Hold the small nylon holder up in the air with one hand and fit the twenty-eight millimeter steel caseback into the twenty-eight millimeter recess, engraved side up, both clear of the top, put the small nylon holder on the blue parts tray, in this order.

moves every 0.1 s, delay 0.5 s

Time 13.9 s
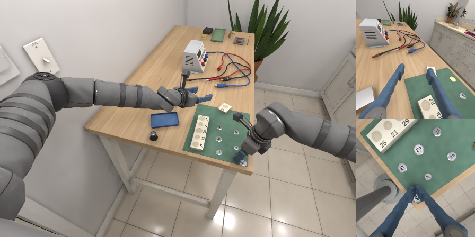C546 R561647342488598513572500570000e631571280 L531623414562542566573501431064e420564340

R504491495497506497500
R507493493495511496500
R509497490494514494500
R511500488492516494500
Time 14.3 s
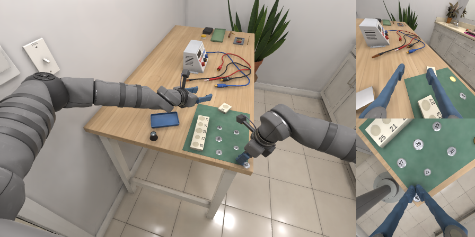C546 R562647340488598513572500570002e633571278 L531623414562542566573501431064e420564340

R510501488492516494500
R509500490493514495500
R506500492495510497500
R504500495497506498500
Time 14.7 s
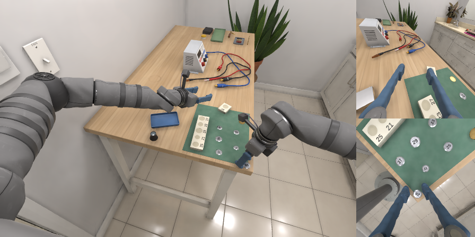C546 R564645339492599510577500564036e632569279 L531623414562542566573501431064e420564340

R502500497498503499500
hold
R500500500
hold
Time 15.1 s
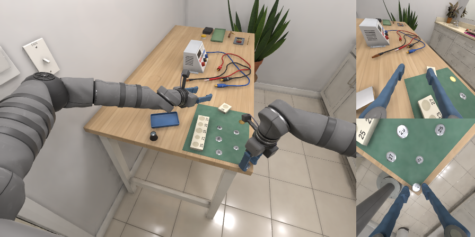C546 R567645335499600502587500549036e631568281 L531623414562542566573501431064e420564340

hold
hold
L509503498
L518506496
L531510492
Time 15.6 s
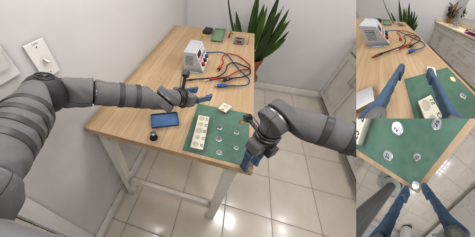C546 R568645334500600500589500546036e631568281 L531623414562542566573501431064e420564340

L540512490
L544515490
R500501500 L543517490
R500504500 L539519491
R500507500 L532520492
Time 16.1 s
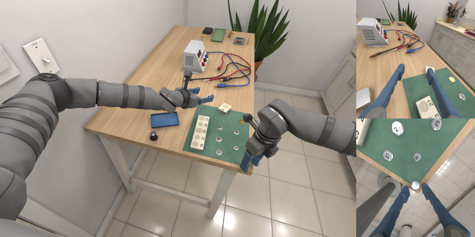C546 R568645334500600500589500546036e631568281 L535624413562542566573501431064e422565340

R500509501 L522518494
R500509501 L512515496
L504509498
L501505500
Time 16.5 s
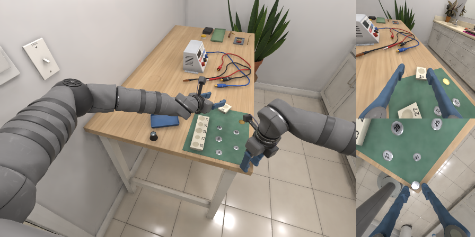C546 R568645334500600500589500546036e631568281 L550629410562542566573501431064e436571341

hold
R500503500500500500490
R500503500500500500490
R500503500500500500490 L500500500
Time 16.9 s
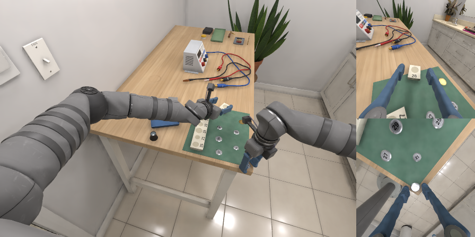C546 R568647334500600500589500546036e631569281 L556634408562542566573501431064e441575341

hold
R500503499500500500496
hold
hold
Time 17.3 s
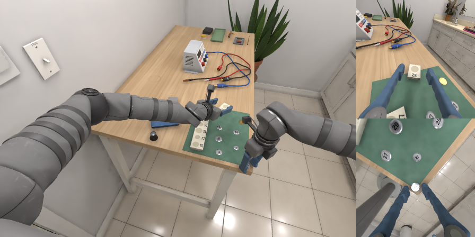C546 R568647334500600500589500546036e631569281 L556635408562542566573501431064e442576340

hold
L502503502
L504507504
L507512506
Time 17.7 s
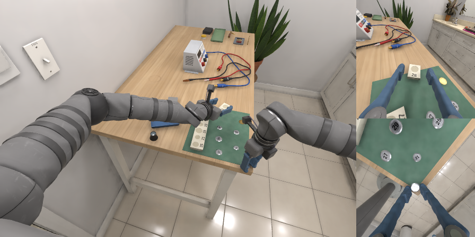C546 R568648335500600500589500546024e631569281 L556635408562542566573501431064e442576340

L508515507
L507517506
L504517504
L502513502
L500509501
hold
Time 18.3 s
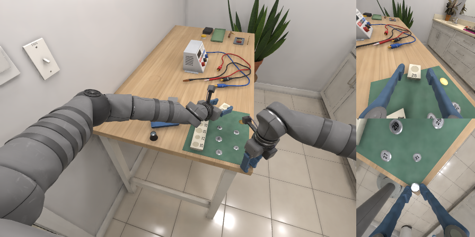C546 R568648334500600501589500546024e631569281 L557637409562542566573501431064e444577340

hold
L500501500
L500501500500500500466
hold
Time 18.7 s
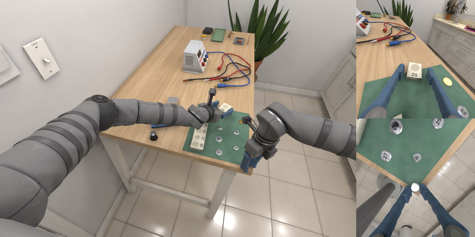C546 R568648334500600501589500546024e631569281 L559642411562542566573501431064e447581339

hold
hold
hold
hold
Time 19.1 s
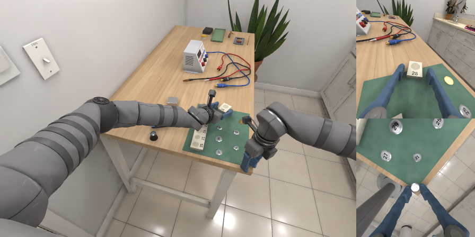C546 R568648334500600501589500546024e631569281 L558643411562542566573501431064e448582338

hold
hold
R500498499 L500494500
R499492500 L499487498
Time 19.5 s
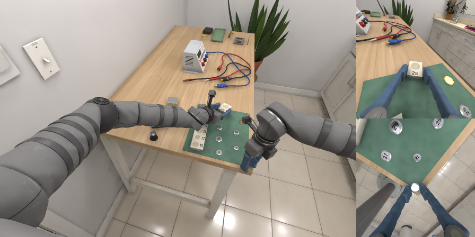C546 R568648334500600501589500546024e631569281 L558643411562542566573501431043e448582338

R498481504 L497476491
R496469510 L493469480
R492461521 L488468465
R488456531 L484471452
R484454541 L481476443
R481454547500501500500 L480478439
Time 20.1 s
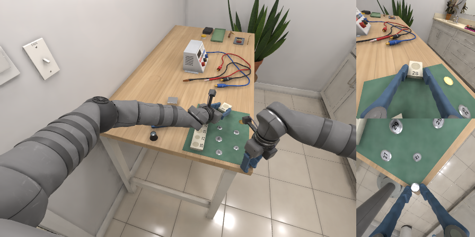C546 R568647334500600500589500546024e631568281 L558641411562542566573501432043e446580339

R480454550 L479480439
R479455551 L480482441
R478461551 L484485452
R476470550 L489489465
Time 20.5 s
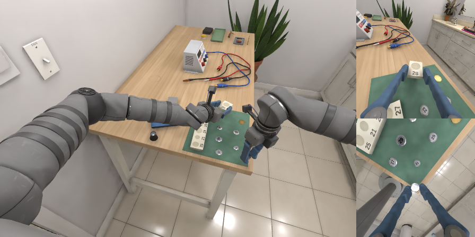C546 R565634341500600500589500546024e627561288 L554631399562542566573501432043e435575340

R476486546 L494493480
R477500539
R484510526
R491513514
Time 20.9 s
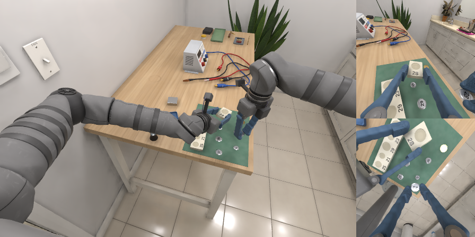C546 R558619358500600500589500546024e615552299 L547625379562542566573501431043e425576338

hold
hold
hold
hold
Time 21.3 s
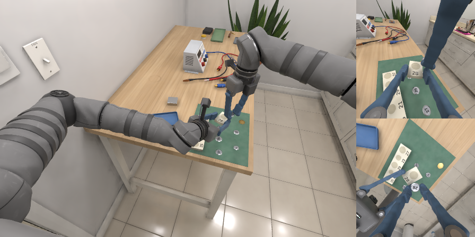C546 R551614372500600500589501546024e601549307 L545622373562542566573501432043e424576338

hold
hold
hold
R500503501
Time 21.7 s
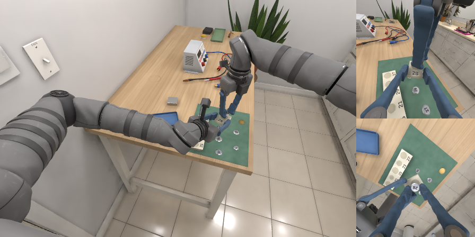C546 R549617375500600500589500546024e599550308 L545622373562542566573501431043e424576338

R500506501
R500509502
R500511502
R500511502
R500510501
R500507500
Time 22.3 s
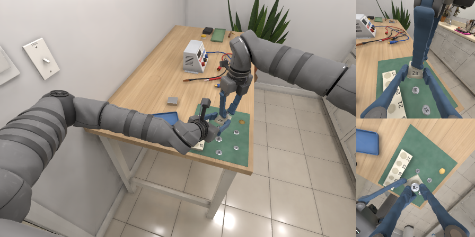C546 R549617375500600500589500546024e600550308 L545622373562542566573501431043e424576338

R500505500
hold
R500501500500501500505
hold
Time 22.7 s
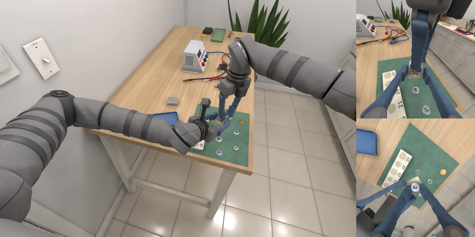C546 R549621375500600500589500546024e599553308 L545622373562542566573501431043e424576338

hold
hold
hold
hold
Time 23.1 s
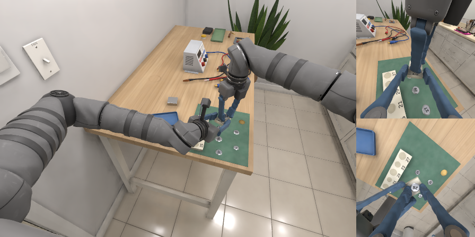C546 R549622375500600500589500545024e599553308 L545622373562542566573501431043e424576338

R500500500500500500488 L500500500
hold
hold
hold
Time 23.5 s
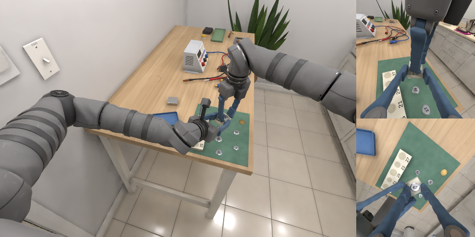C546 R549622375500600500589500545029e599553308 L545622373562542566573501431043e424576338

hold
hold
R500500500500500500517
R500497500
R500493500
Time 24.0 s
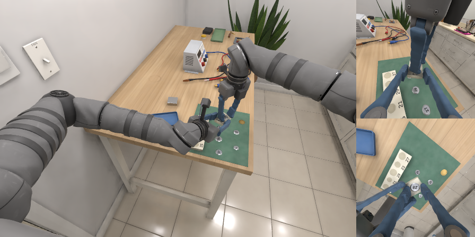C546 R549622375500600500589500545017e599553308 L545622373562542566573501431043e424576338

R500487500
R500483500
R500486500
hold
R500497500
hold
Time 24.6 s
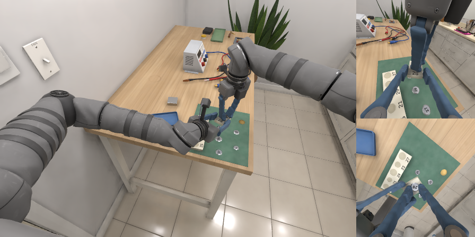C546 R549621375500600500589500545024e599552308 L545622373562542566573501431043e424576338

hold
hold
hold
hold
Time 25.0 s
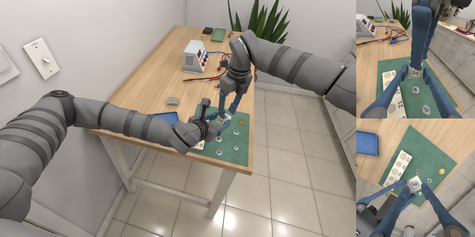C546 R549617375500600500589500545034e599550308 L545622373562542566573501431043e424576338

R504496503 L489501504500495500500e497500499
R510492506 L477503508500490500500
R521486504 L459506515500482500500
R532484498 L446508520501476500500
R540485490e530493484 L438509523501472501500
R543487484e535495481 L434510523501470501500
R536491484 L433510523501469501500
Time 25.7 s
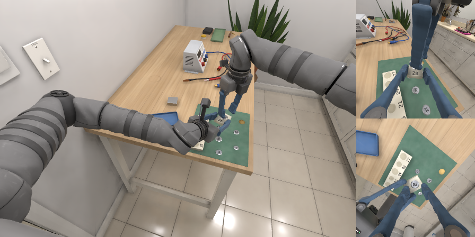C546 R550617376500600500589500545034e599550308 L545622373561542567573501432043e424576338

R527494487 L432510523501469500500
R514497492 L433510522501469500500e493522487
L434512522501470501500
L440514520501473501500
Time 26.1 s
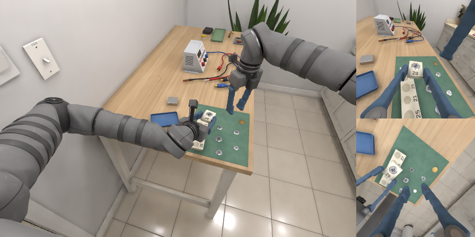C546 R560612375500600501589500545034e607547304 L527625379541542581589501454043e417583334

R501500500 L448517517500476501500
L463517512500483500500
L479516506500490500500
L491511502
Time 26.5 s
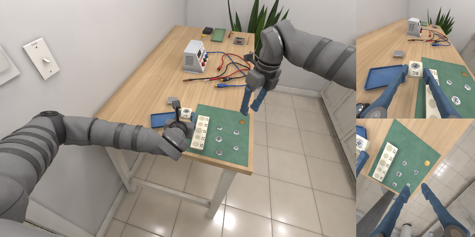C546 R568610371500600501589500545034e613546300 L505629387512542590599501486043e414590329

L497506501
hold
hold
hold
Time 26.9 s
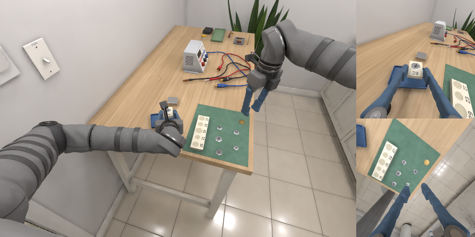C546 R569609371500600500589500545034e613546300 L490633392490542590600501510043e413594326

hold
hold
L500504500
L500508500
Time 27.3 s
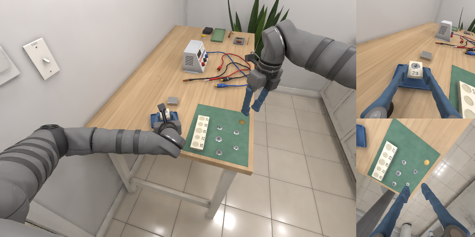C546 R569609371500600500589500545034e613546300 L487636393487542590599501513043e414596326

L500514500
L500516500
L500516499
L500513499
L500510499
L500506500500500500511
L501503500
